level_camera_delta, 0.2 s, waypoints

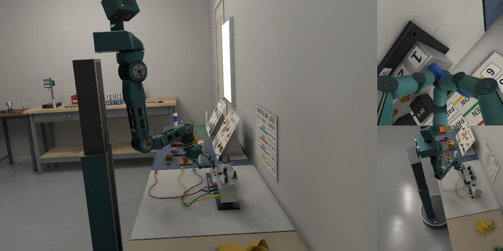R 93 567 1689, 77 62 11, 60 -78 18, 8, tips 0 -18 151, 7 4 147, -9 5 150. Base. Camera 646, -1 20 98, 100 6 0

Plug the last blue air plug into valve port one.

R502501501500500500492t500510495i494496497m511494493 B500500500
